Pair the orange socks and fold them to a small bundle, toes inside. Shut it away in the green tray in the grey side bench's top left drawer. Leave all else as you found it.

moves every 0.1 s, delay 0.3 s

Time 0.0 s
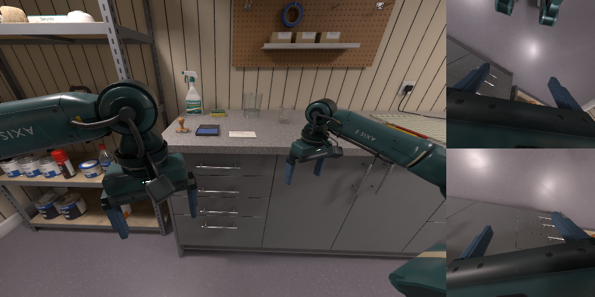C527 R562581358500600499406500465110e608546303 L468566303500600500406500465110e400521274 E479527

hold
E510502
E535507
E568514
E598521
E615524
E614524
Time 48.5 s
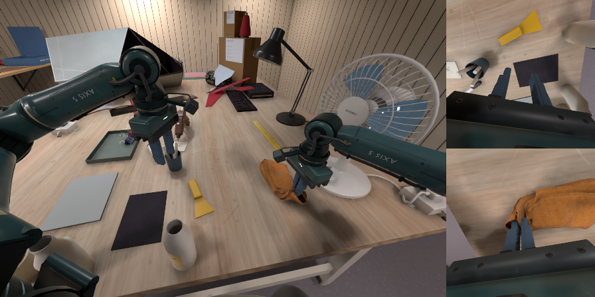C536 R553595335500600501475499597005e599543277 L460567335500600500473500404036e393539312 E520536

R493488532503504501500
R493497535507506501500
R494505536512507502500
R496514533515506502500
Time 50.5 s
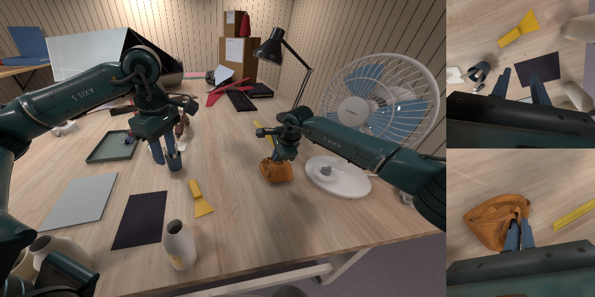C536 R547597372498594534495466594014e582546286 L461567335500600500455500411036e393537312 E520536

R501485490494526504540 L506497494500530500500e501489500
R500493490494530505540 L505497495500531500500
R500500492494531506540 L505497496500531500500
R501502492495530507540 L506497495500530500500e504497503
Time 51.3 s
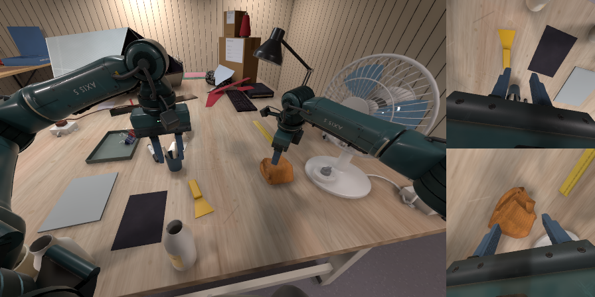C536 R547589365503598520562483576086e580541287 L466564330500600500401500484036e396533314 E520536

R501503494500530508500 L506497495500528500500e503492501
R500504496500531508500 L503499497500517500500
R500505498501529508500 L501499499500506500500
R499503499501518505500 L500500500
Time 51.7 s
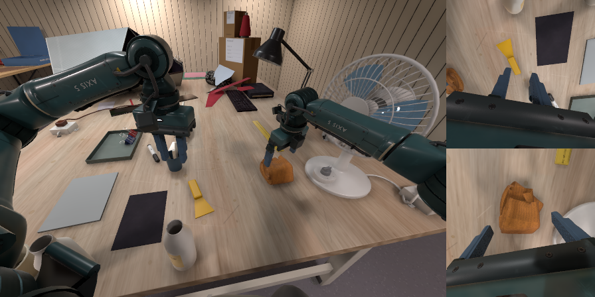C536 R547590362500598517591493540110e582543286 L469563328500600500404500529036e398531315 E520536

R500501500
R500500500
hold
R500502500
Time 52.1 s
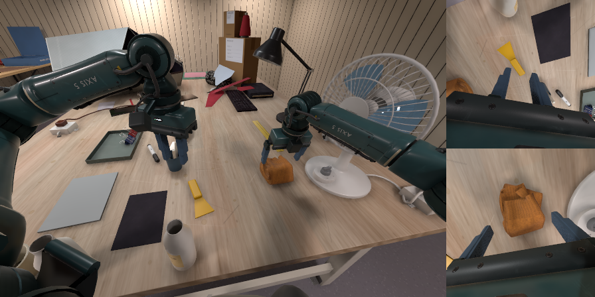C536 R547591361498598519599500512110e584544285 L469563327500600500406500535036e398530315 E520536

R501511503
R501521506
R501524506
R500522505501499500500
R500519504
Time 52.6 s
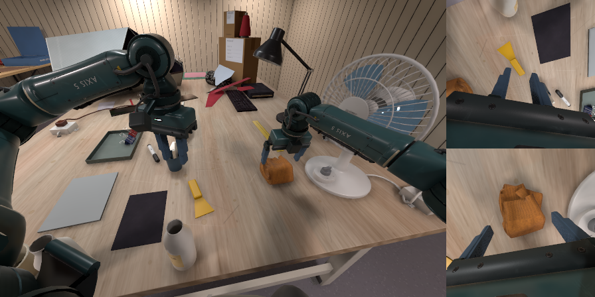C536 R548595362498598519599500513110e583546286 L469563328500600500406500534036e398530315 E520536

R500516504
R500515503
R499514503
R499509502
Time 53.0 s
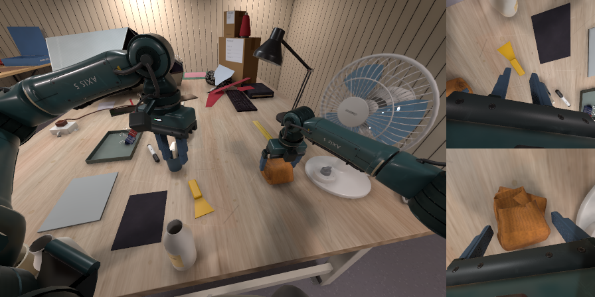C536 R548604364498598519599500514110e581551286 L469563328500600500406500534036e398530315 E520536

hold
hold
hold
hold
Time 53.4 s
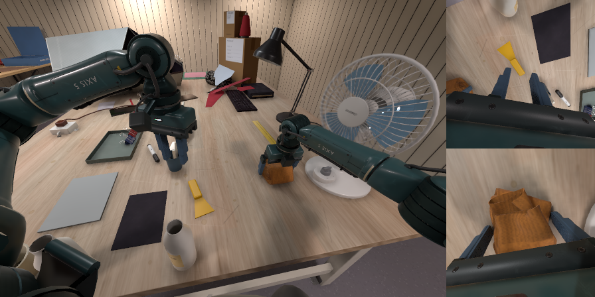C536 R547609365498598519599500514110e580552286 L469563328500600500406500534036e398530315 E520536

R501500500
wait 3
R500500500500500501460
R500500500500500501460
R500500500500500500460
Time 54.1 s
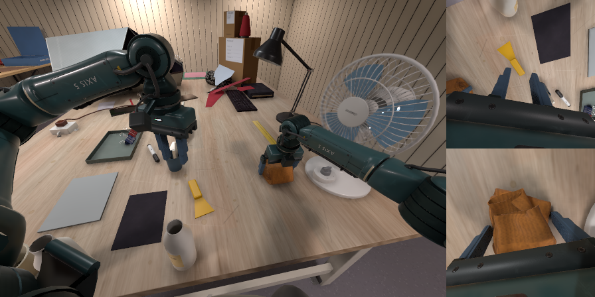C536 R548609365498598519599500514110e580552286 L469563328500600500406500534036e398530315 E520536

R500500500500500500490
R500500500500500500490
R500500500500500500490
R500500500500500500490
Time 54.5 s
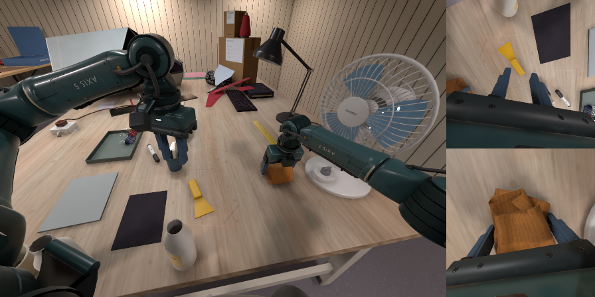C536 R548609365497598519599500514078e580552286 L469563328500600500406500534036e398530315 E520536

R500500500500500500490
R500500500500500500490
R500500500500500500490
R500500500500500500490
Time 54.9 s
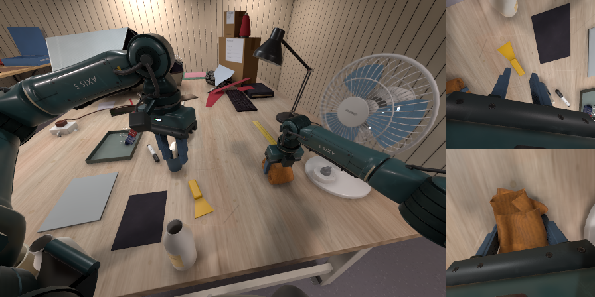C536 R548608365497598519599500514060e580552286 L469563328500600500406500534036e398530315 E520536

R500500500500500500490
R501500500500500499490
R501501500500500499490
R500501500500500500490
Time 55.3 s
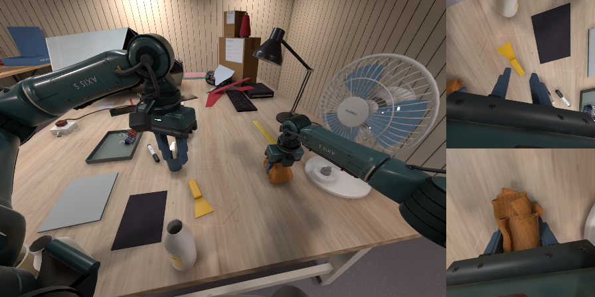C536 R548608365497598519599500514045e580552286 L469563328500600500406500534036e398530315 E520536

R500501500499500500490
R500502500499500500490
hold
R501502500500501500495
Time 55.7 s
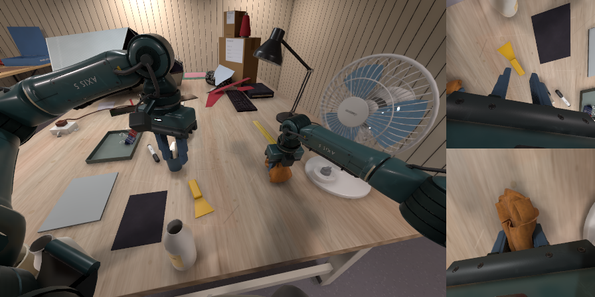C536 R548608365497598519599500514028e580552286 L469563328500600500406500534036e398530315 E520536

hold
hold
hold
hold
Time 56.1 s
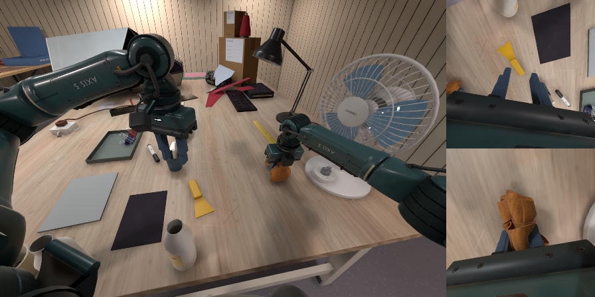C536 R548608365497598519599500513023e580552286 L469563328500600500406500534036e398530315 E520536

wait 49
R501499500e500498500 L500496500e500495500
R501492500e500491500 L500489500e500488500
R501484500e500483500 L500482500e500482500
R500477500e500478500 L500477500e501479500
R499476500e500478500 L500476500e501479501
R500478499e500479500 L500478500e500479500
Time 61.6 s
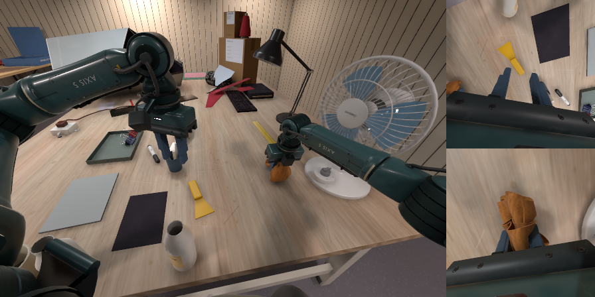C536 R548608365497598519599500513022e580552286 L469562327500600500406500534036e398530315 E520536

R500478499e500478500 L500478500e500478500
R500477500e500478500 L500478500e500478500
R500478500e500479500 L500479500e500479500
R500480500e500480500 L500481500e500480500
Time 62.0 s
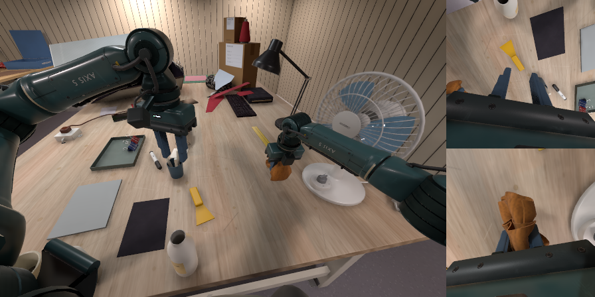C536 R548607365498598519599500513022e580552286 L469561327500600500406500534036e398530315 E520536

R500484500e499481500 L500484500e499481499
R500492500e499488500 L500491500e499487499
hold
hold
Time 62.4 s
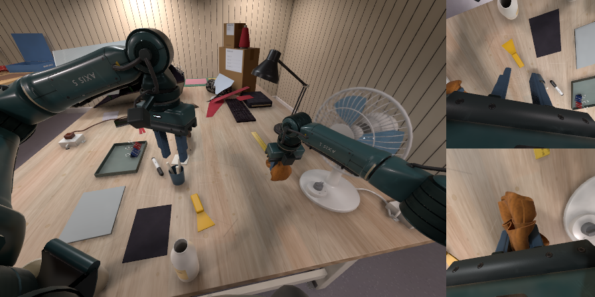C536 R548607365497598519599500513022e580551286 L469561328500600500406500534036e398529315 E520536

hold
hold
hold
R499498500500500501500 L500501499500499500500
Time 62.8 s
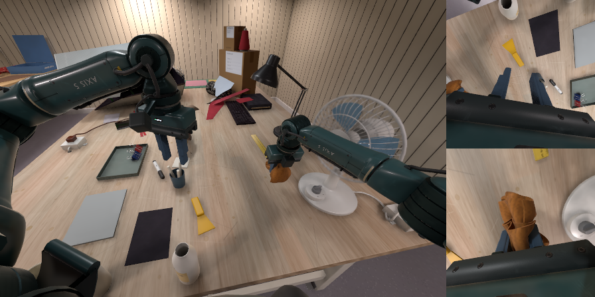C536 R548609365498598519599500513022e580553286 L469563328500600500406500534036e398530315 E520536

R496490499499502504500 L502504495500494500500
R494481497498505508500 L505508489500489500500
R492475496497507511500 L507511485500484500500
R490472494497508513500 L509513482500480500500
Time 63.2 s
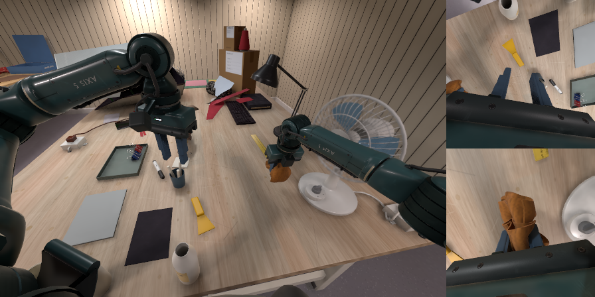C536 R547608365496598519599501513022e580552286 L469563327500600500405500532036e398530315 E520536

R488466493498510515500 L510515478500476500500
R487460492498511516500 L511516477500474500500
R486457492498511517500 L507511485500483500500
R486457492499511519500 L502504495500494499500
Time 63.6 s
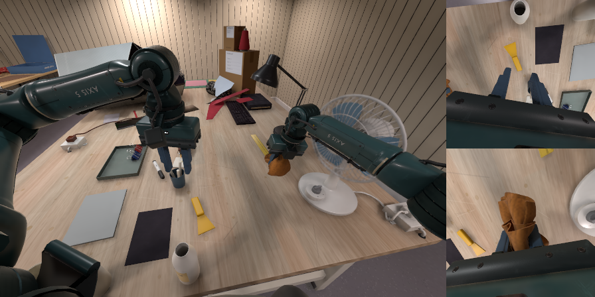C536 R543596363481597517598519501022e584549285 L472568320500600500400500507036e399531316 E520536

R485458491500512521500
R483459490502513523500 L500499500
R482464489504513527500
R482470489506512529500
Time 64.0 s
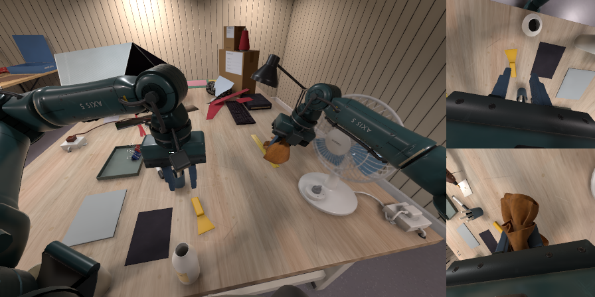C536 R537578360459589521588544484022e591548281 L475572315500600500401500486036e400531317 E520536

R483475490509512530500
R483479490511511529500
R484481490513511528500
R484483491515511528500
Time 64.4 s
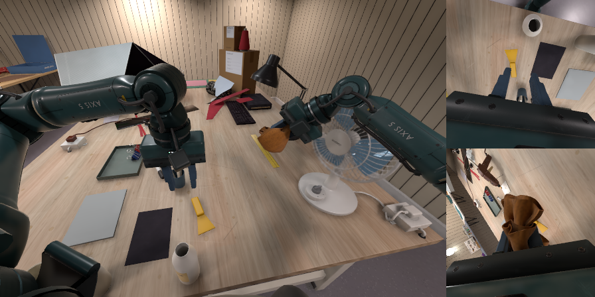C536 R529562355431560540554580475021e601558273 L475572315500600500401501486036e400531317 E520536

R484484490517510527500
R485484490518510524500
R491489494512506515500
hold
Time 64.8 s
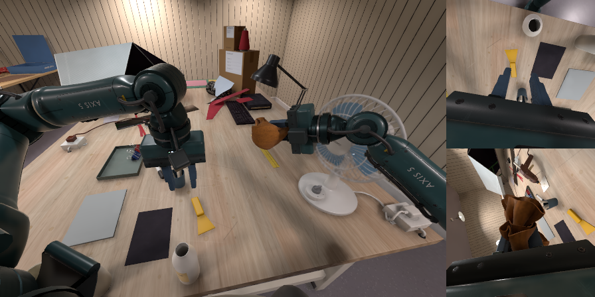C536 R522554351423517562514598489021e604575261 L475572315500600500401501486036e400531317 E520536

R499500500
hold
hold
hold
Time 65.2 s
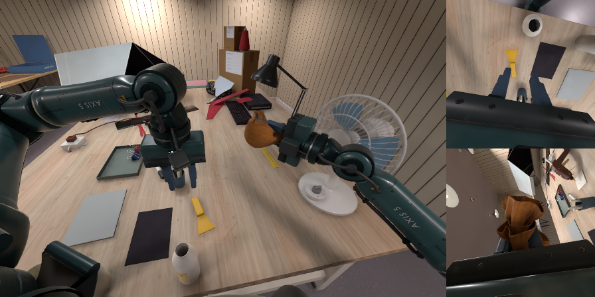C536 R519551349425501567500600499021e602581258 L475572315500600500401500486036e400531317 E520536

hold
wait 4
R499501500e503495500
Re513481501
Re521468502
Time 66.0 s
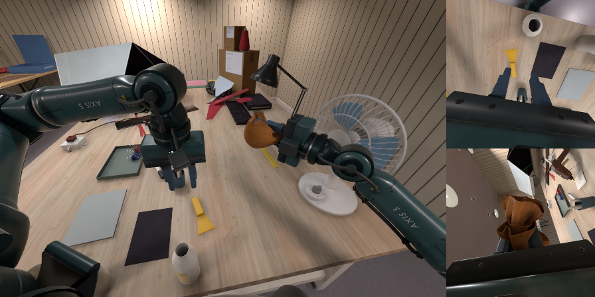C536 R519551349425501567501600499021e602581258 L475572315500600500401500486036e400531317 E520536

Re521463502
Re517464502
R500501499e513467502
Re509472502
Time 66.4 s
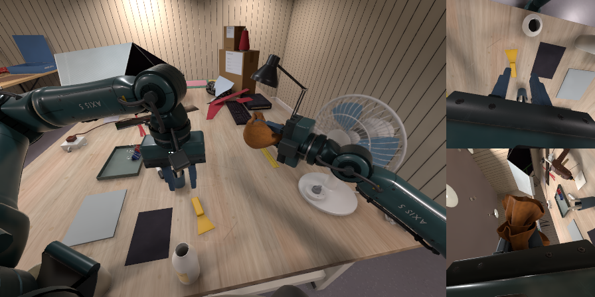C536 R519552349426501567501600500021e609570259 L475572315500600500401500486036e400531317 E520536

Re506477502
Re504481502
hold
hold
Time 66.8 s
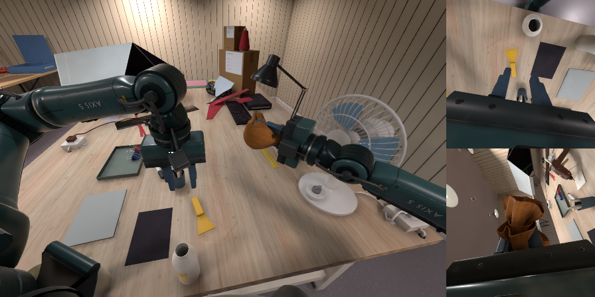C536 R519552349426501567501600500021e613558260 L475572315500600500401500486036e400531317 E520536

R499501500e501493501
Re501489502
hold
R500500500499500500500
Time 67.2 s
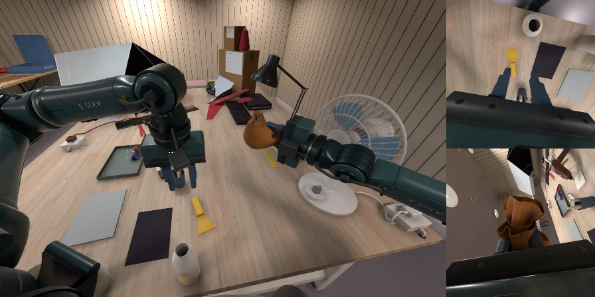C536 R519552349426501567501600500021e614554260 L475572315500600500401500486036e400531317 E520536

hold
hold
hold
hold
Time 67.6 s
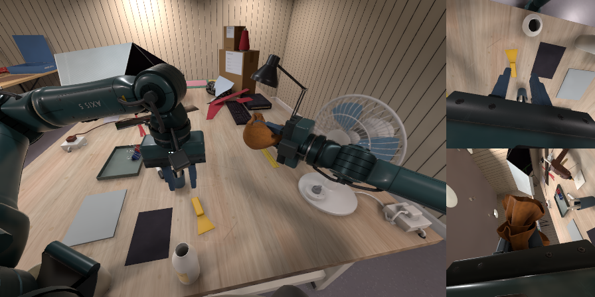C536 R519552349426501567501600499021e614552261 L475572315500600500401500486036e400531317 E520536

hold
B498498496
B494496490
R501499499 B489494483
B484492476
B479490470
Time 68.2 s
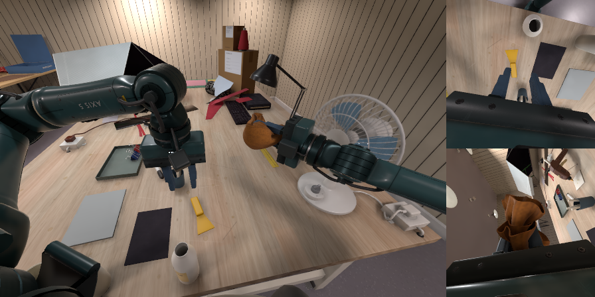C536 R519552349426501567501600499021e614552260 L475572315500600500401500486036e400531316 E520536

B475487464
B471485457
B467484451
B463482445
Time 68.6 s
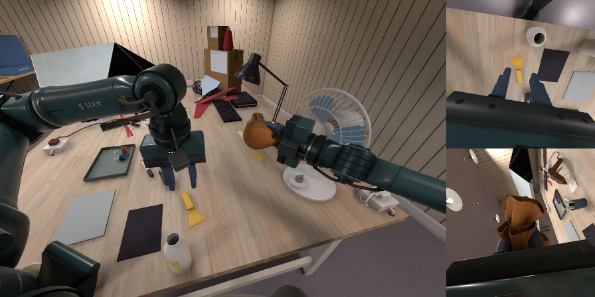C536 R519552349426501567501600499021e614552260 L475572315500600500401500486036e400531317 E520536

B460481440
B457480436
B454478432
B450477428
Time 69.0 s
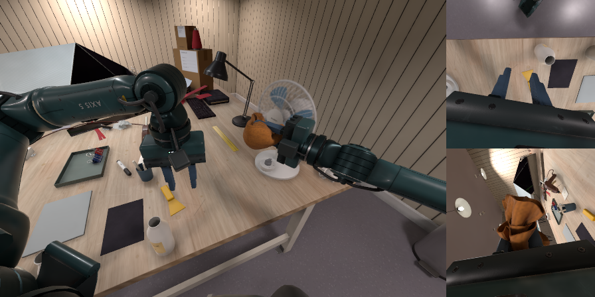C536 R519552349426501567501600499021e614552260 L475572315500600500401500486036e400531317 E520536

B448476425
L500500499500500500500 B447476421
B446475419
B444474418
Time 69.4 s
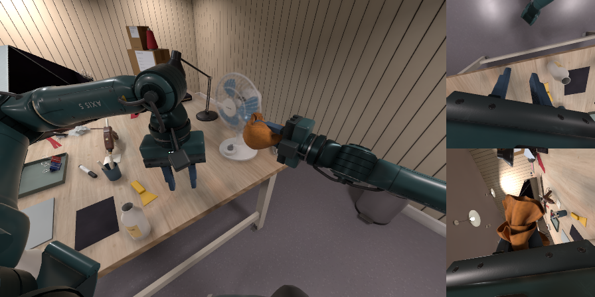C536 R519552349426501567501600499021e614552260 L475572315500600500401500486036e400531317 E520536

B443474418
B443475417
B443475416
B444475418
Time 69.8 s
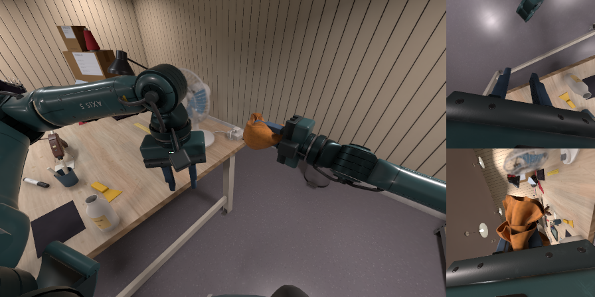C536 R519552349426501567501600500021e614552261 L475572315500600500401500486036e400531317 E520536

B445475419
B446475421
B448476424
B450477427
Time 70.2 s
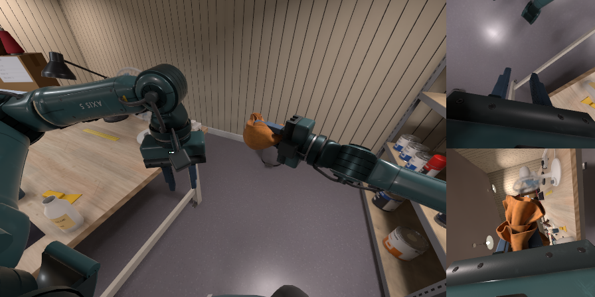C536 R519552349426501567501600500021e614552260 L475572315500600500401500486036e400531317 E520536

B453478430
B456479433
B459480438
L499500501 B462481444
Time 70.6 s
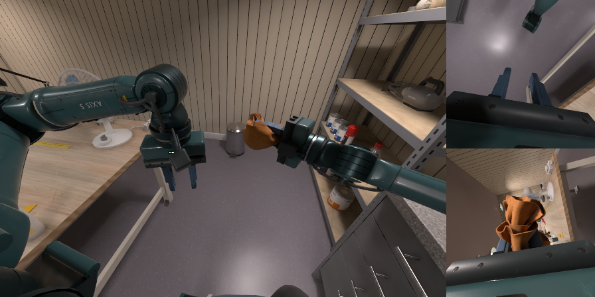C536 R519552349426501567501600500021e614552261 L475572315500600500401500486036e400531317 E520536

B465483449
B469485455
B474487461
B479489467
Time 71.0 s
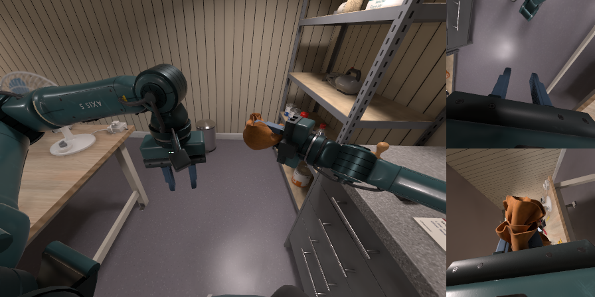C536 R519551349426501567501600500021e614552261 L475572315500600500401500486036e400531317 E520536

B483491474
B487493481
B492495487
B496498494
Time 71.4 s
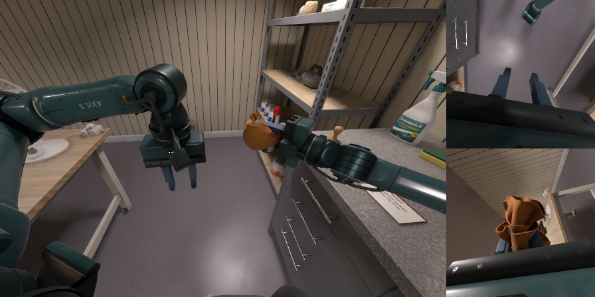C536 R519551349426501567501600500021e614552261 L475572315500600500401500486036e400531317 E520536

R500501501
hold
hold
hold
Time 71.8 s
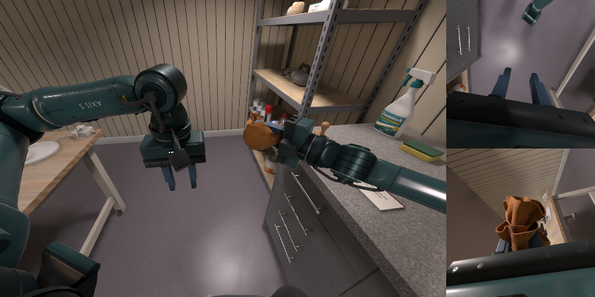C536 R519552349426501567501600499021e614552260 L475572315500600500401500486036e401531317 E520536

hold
hold
hold
hold
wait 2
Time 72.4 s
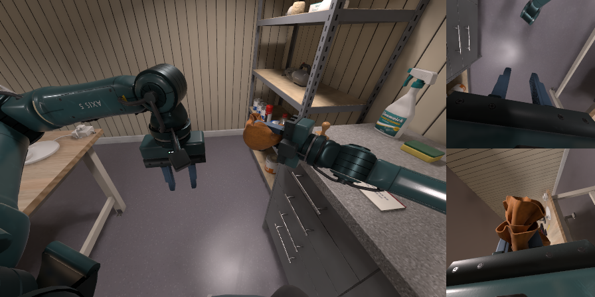C536 R519552349426501567501600500021e614552261 L475572315500600500401500486036e400531317 E520536

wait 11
R505503509504505490500 L513509506501500493500
R509507517509510479500e497490506 L525518511501500485500
R510508518510510474500e496489507 L529521513501500482500
R510510515508508473500e496486507 L530520513502500482500
R512512512506506472500e496477507 L530520513502501483500
R512514509505504471500e495467507 L529520513501501483500
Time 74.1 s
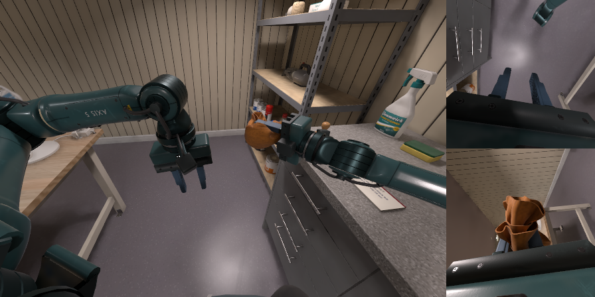C536 R522554355435512575526596508021e613548262 L483578318518598501403518486036e399536316 E520536

R511514506503502470500e493457506 L529521514501501482500
R511514503501500469500e491456505 L528521513502500482500
R512514500500498468500e487452504 L528520513502500483500
R512516497499496469500e482450503 L529519513502501483500
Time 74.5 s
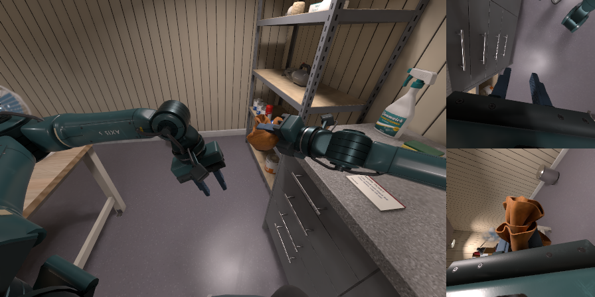C536 R527559359450531580565575512021e611534265 L496586324542591502410542488036e398543316 E520536

R512516495498493469500 L528520513502501483500
R512515492496491469500 L528520513502501483500
R513512489495489469500e474457498 L528519512502501483500
R513512486493487469500e478468498 L528519512502500483500
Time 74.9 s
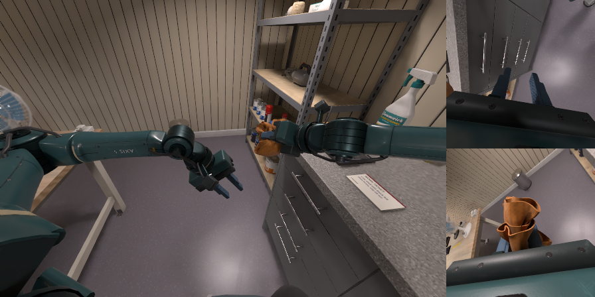C536 R532566358465553577592536517021e604514266 L509595329563577504423563490036e399551316 E520536

R512512483492485470500 L527519512501500483500
R511511481491483471500 L527519512501501484500
R511509479489481472500 L527519512502501484500
R512507476487479472500 L528519512502501484500
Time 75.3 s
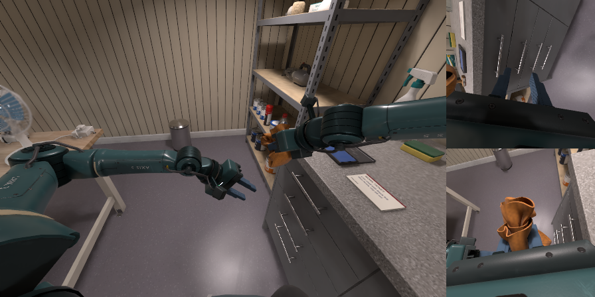C536 R538571352480573565594495534020e594499265 L521604335581559504441581492036e403560316 E520536

R511505474486476474500 L527519512502501484500
R511502473485475476500 L527518512502501485500
R512500472484474477500 L527518512502501485500
R512498472483473478500 L527517510502500486500
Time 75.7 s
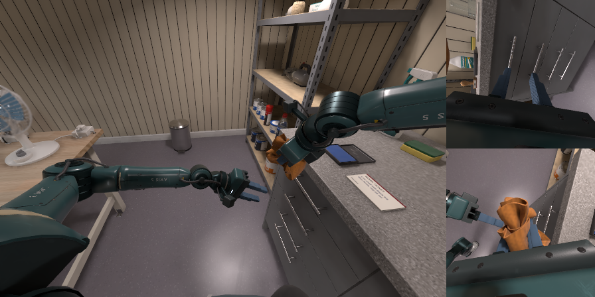C536 R542574341496588547571469564020e591495265 L533612339592538504462592495036e412574315 E520536

R511496474484476482500 L524514508502500489500e535540476
R509495478485479486500 L523509506501500492500e537533476
R509495479485480488500 L522508505501500494500e544534468
R510492475482476487500 L526509503e549527470
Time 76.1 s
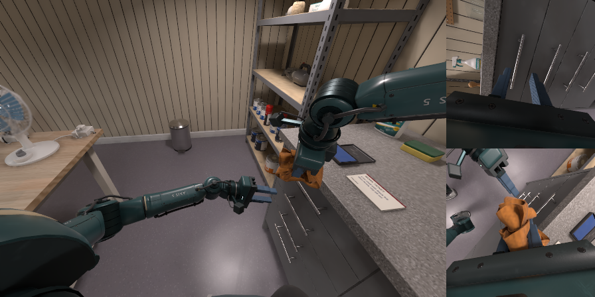C536 R548573328513596523527474593020e590494265 L546619344598518503482598498036e426596304 E520536

R511489472480474487500 L529508502500499499500e548516477
R507492482487483491500 L520503501e531507487
R503497494495494497500 Le511503495
hold
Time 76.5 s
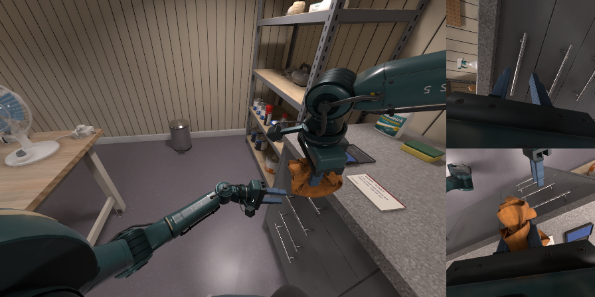C536 R552570318525597506493496600020e588493265 L556622346599513503487599499036e447608293 E520536

R500500501500500500500
hold
hold
hold
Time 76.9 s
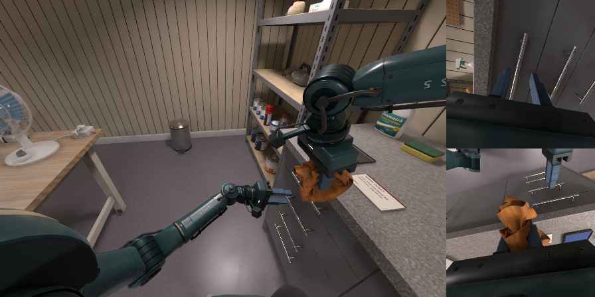C536 R552569317527596503488500599020e588493265 L557623345599514504486599498036e449608291 E520536

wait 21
R500500500500500500497 L512500502499498508500
L523499504499496516500
L526498505499495517500
L524500504499496514500
L522502504499497510500
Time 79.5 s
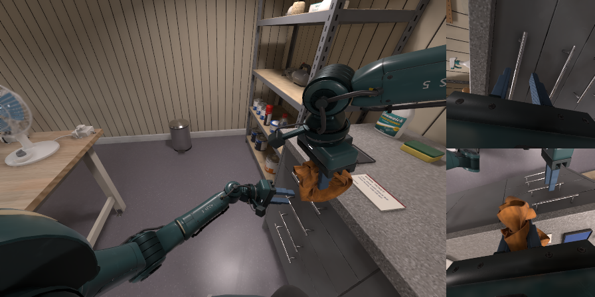C536 R552570317527596503488500599018e588493265 L564622347596528507472596497036e450605296 E520536

L520504503500498506500
L517506502500499503500
L515507502
L514506502
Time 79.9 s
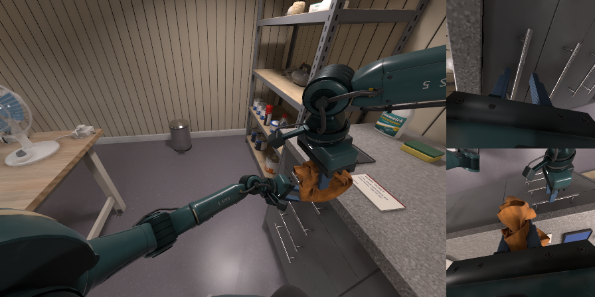C536 R552570317527596503488500599018e588493265 L572623348591540511460592495036e458599303 E520536

L513505502
L508504501
hold
hold
